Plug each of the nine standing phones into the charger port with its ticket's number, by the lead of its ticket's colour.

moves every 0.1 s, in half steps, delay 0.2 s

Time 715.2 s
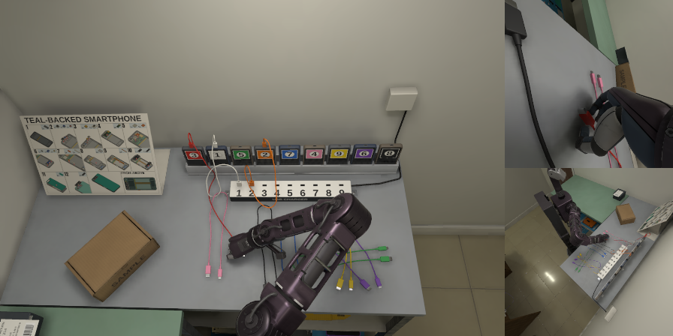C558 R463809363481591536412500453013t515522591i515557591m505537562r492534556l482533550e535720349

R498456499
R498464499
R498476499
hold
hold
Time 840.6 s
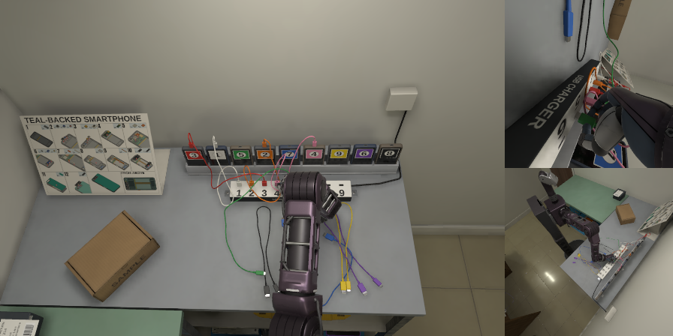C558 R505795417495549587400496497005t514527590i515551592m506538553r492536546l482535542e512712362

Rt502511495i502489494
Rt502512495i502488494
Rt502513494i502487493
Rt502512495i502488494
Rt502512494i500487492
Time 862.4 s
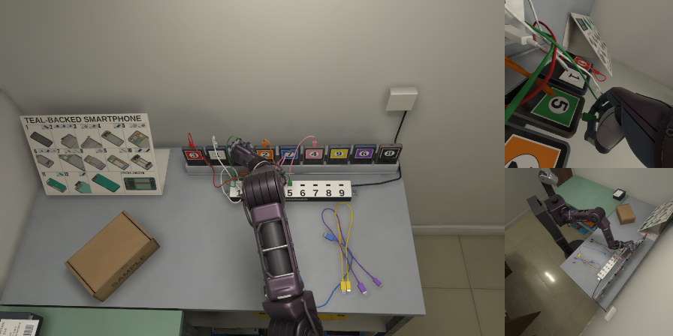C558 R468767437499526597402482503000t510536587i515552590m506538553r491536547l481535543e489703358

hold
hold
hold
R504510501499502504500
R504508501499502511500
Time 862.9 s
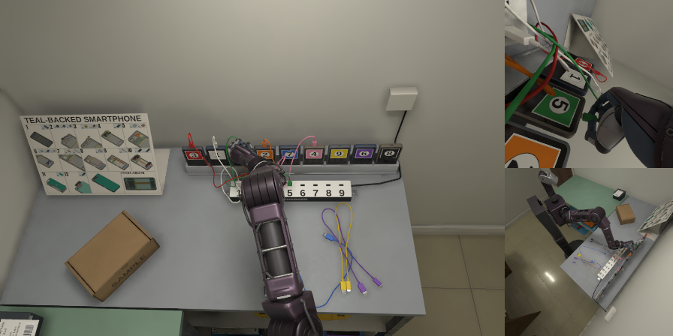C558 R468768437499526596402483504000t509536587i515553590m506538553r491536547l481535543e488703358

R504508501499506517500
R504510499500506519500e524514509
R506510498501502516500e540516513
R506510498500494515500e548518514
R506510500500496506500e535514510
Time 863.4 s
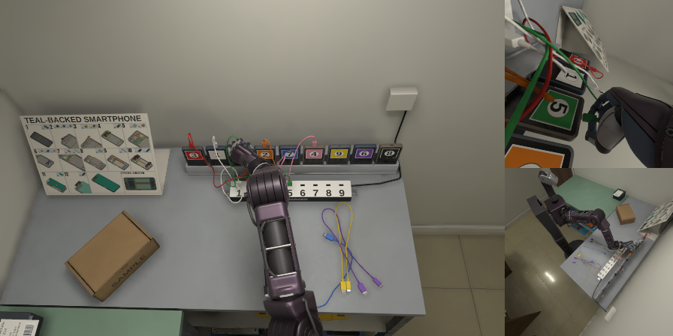C558 R468768437499526597404472506000t508536587i515552590m506538553r491536547l481535543e491705359

R504510499499502496500
hold
hold
R504510499499502498500
hold
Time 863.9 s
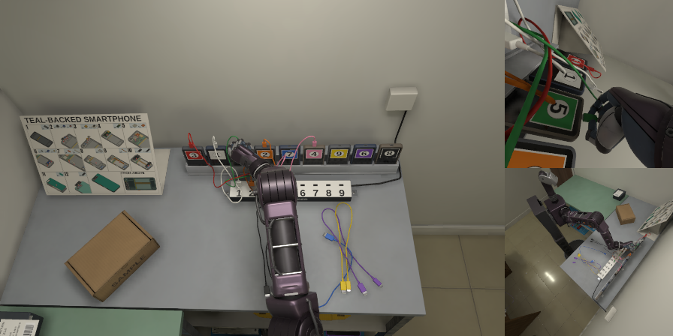C558 R468768437497526597405469506000t508536587i515552590m506538553r491536547l481535543e496705360

hold
hold
R501504498t510520483i507470478m500500501l500500501
R501500498500500500500t508510494i504480490m500499504r500500502l501499503
R501500498t506495502i501495499m500499507r501497505l501498506
R501500498t505490503i500502501m499501506r501499504l501499504
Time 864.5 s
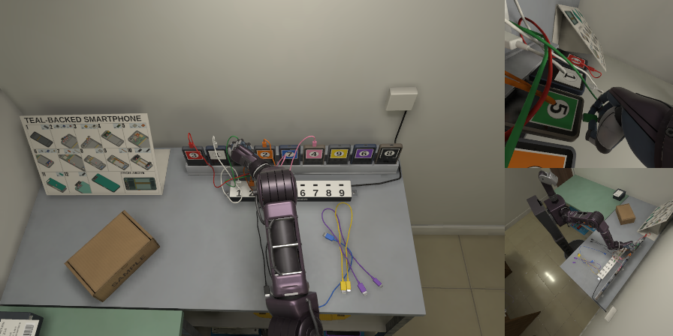C558 R468768437498526597405469506000t508536587i515552590m506538553r491536547l481535543e496705360

R501498498498500492500t506491502i499503501m499500505
R498494499496498487500t505493501m500500504r500500502l500500501
R495484497492494480500t502498500i499501500m500500501l500499502
R494478495488494474500m500500501
R494476495487494471500t499502500r500500502
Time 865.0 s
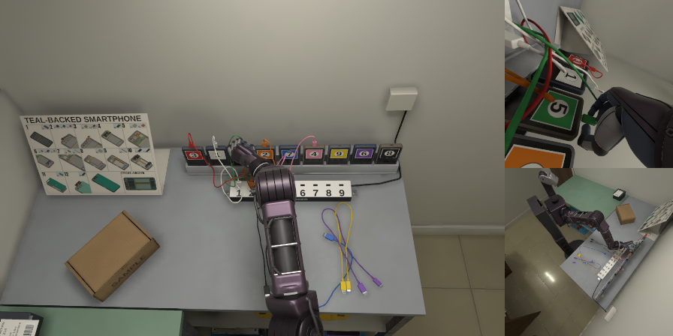C558 R468768438498527596404473506008t515525590i515554592m505537561r492534552l482533548e494703359

R495478497487494471500t499501500
R497486497490496480500i500499500r500500502
hold
R501498498
hold
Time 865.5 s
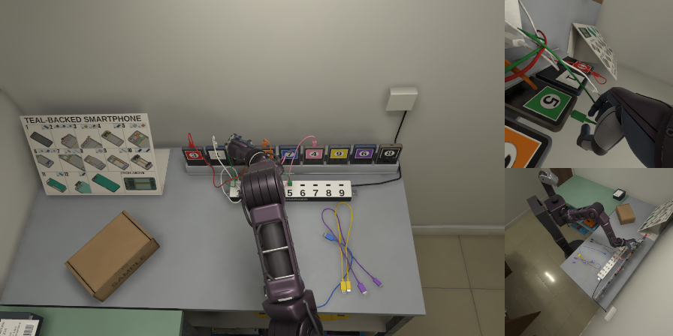C558 R467763437500537593400494503008t515525590i515554592m505537562r492534555l482532550e488695354

R499498498
hold
hold
R499498498
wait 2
R498498499t500504500i501495500
hold
Ri501494500
Ri500494500
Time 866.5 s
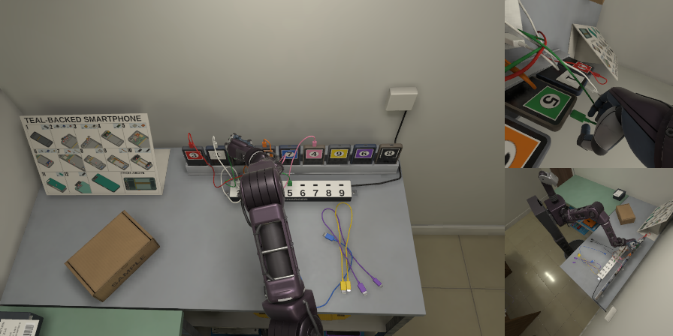C558 R467763437501538593400495503006t515526590i515553592m505537562r492534555l482532550e488695353

Rt500502500i500495500
Rt500502500i501495499
R500502500t500503500i500498499
R498504501t500500499i500498499
R498508501t500505497i501493496m500500499r500500499l500501499
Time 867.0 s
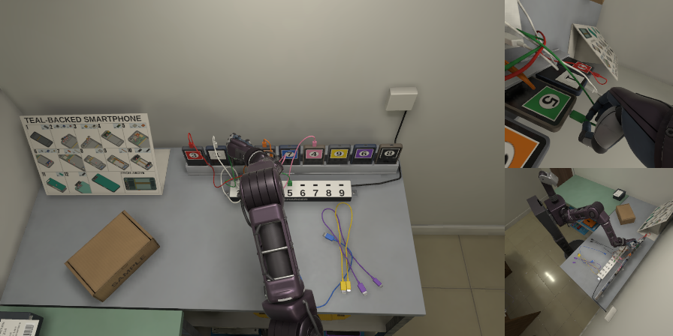C558 R466763437501538593400495503000t515530591i516545592m505537562r492534555l482532550e488695353

R500510500t501510494i502489493m500500497r500500497l501501498
R502512499t502513493i503487491
R502514499t502512494i503488492m500500497l501500498
R502516499i503487491m500500497r500500498l500500498
R502516499t502512493r500500498
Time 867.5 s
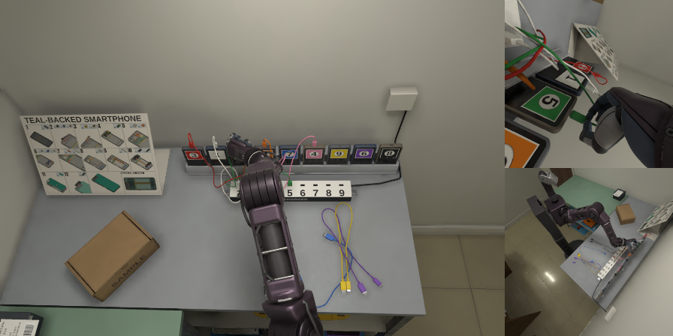C558 R466764438500537593400494503000t514531590i516544592m505537560r492534553l482533548e488696354

Rm500500497r500500498l500500498
Rr500500498
hold
Rm500500498r500500498l500501498
hold
R502510499e509502503
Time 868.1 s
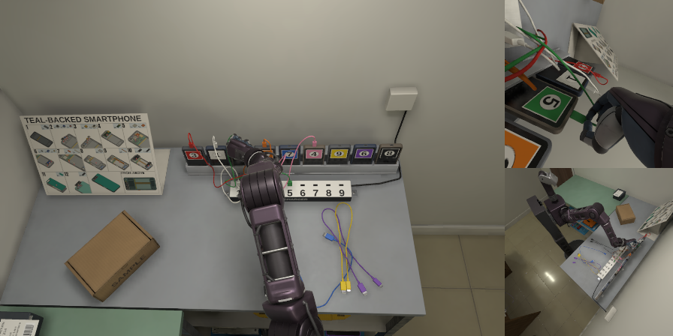C558 R466764438500537593400494502000t514532590i516544592m505537555r492534549l482533545e488697354

R499500498m500501499r499501499l500501499
R499496496
hold
hold
Rr500501499
hold
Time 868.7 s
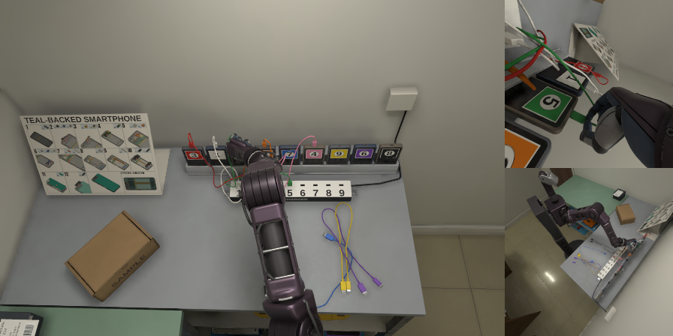C558 R466764438501538593400495503000t514532590i516544592m505538553r491535548l482535543e489696354

R499496498
hold
R499494496
hold
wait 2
Ri503487491r500501500
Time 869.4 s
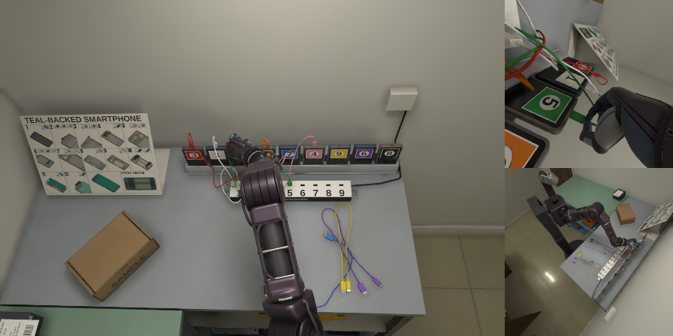C558 R466764438501538593400495503000t514531590i516544592m505538553r491535547l482535543e488695354

R499498496t502508496i502493495m500500501r500500501l500500501
Rt501498499i500504498m500500504r500499505l501499505
Rt500491501i499512500m500499505l500499504
Rt499489501i498514500m500499507r500499506l501498505
Ri498510501l500499503
Ri499504500m500500504r500499503
Rt500499500l500500501
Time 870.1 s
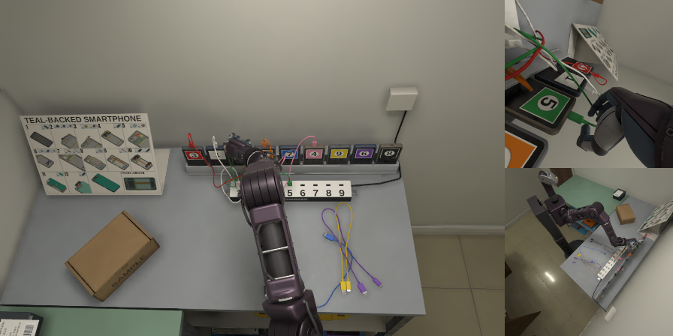C558 R465763437501538593400495503011t514523590i514556591m505537560r492534553l482533548e488695354

Rr500500501
Rt500501500
R499500498
R501502498i500499500
hold
R501500498
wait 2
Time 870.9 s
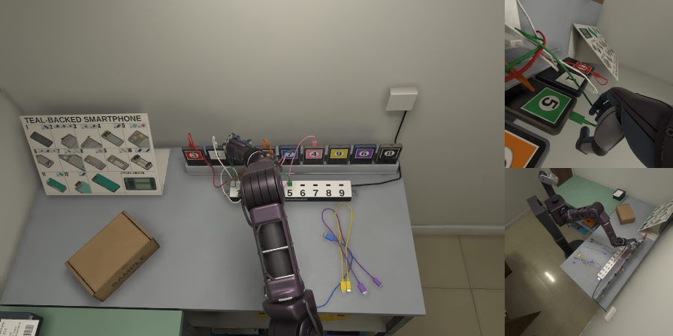C558 R466764437501538593400495503013t514522591i514557591m505537562r492534556l482533550e488695354

R501492483
R499486463
R498478434489498497500
R498478411475494495500e502436453
R497480394460490491500e501428441
R502490391448488489500e483436438
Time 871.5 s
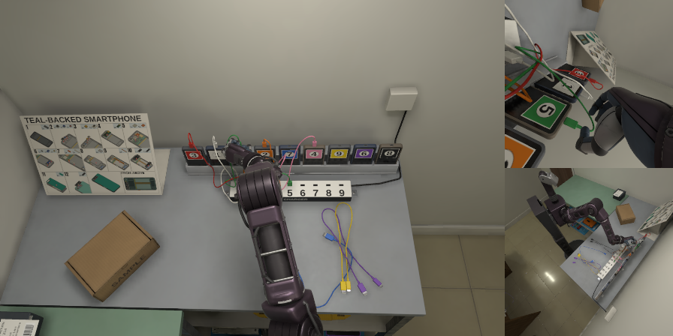C558 R465761429500542591400496502013t514522591i514557591m505537562r492534556l482533550e487691351

R518504390443488486500e467454445
R538520392441488485500e475470460
R559534394441488485500e499484482
R575544396441488487500
R583548395441488487500
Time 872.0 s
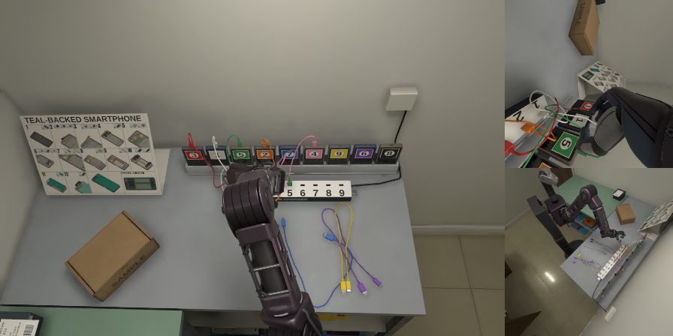C558 R468762405498572569400504493013t514522591i514557591m505537562r492534556l482533550e483677337

R583550395441488487500
R581548396443490486500
R581550396443490486500
R582550398443488486500
R582550398443488486500e523546547
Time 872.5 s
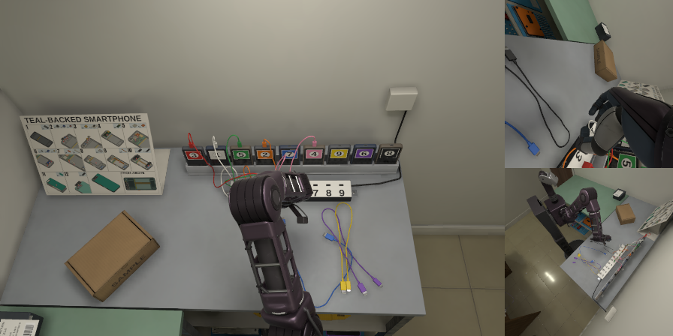C558 R489775376503597525402508480013t514522591i514557591m505537562r492534556l482533550e486678339

R581550396443488486500e528552550
R581550396443488486500e527562553
R583550395443488486500
R580550398443488486500
R572552407448490489500
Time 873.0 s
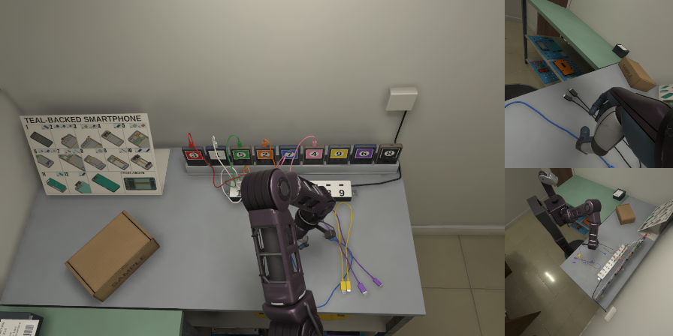C558 R508787351513597481406506467013t514522591i514557591m505537562r492534556l482533550e490688350

R560554423459490490500
R539552450475494493500
R518544476
R502526493496500499500
hold
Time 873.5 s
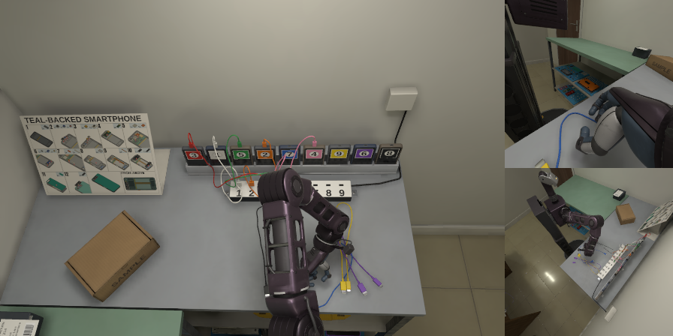C558 R523799332522584451409500459013t514522591i514557591m505537562r492534556l482533550e498707361

hold
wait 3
R500500500
hold
hold
hold
